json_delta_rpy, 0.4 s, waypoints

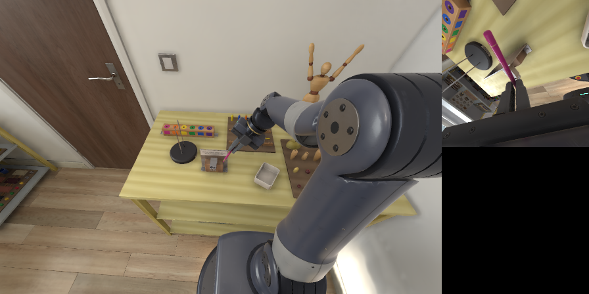R 423 140 173, -3 50 -87, -35 -82 -46, 6. Base. Head 4 50. Camera 18 159 662, 64 4 -77, 7 -100 0

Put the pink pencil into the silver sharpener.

{"arm": {"position": {"x": -12.4, "y": 34.9, "z": 16.8}, "rotation": {"roll": 5.7, "pitch": 5.4, "yaw": -7.9}, "grip": 0.00}, "base": {"forward": 0.0, "left": 0.1, "turn_left": 0.0}, "head": {"pan": 0.0, "tilt": -0.1}}
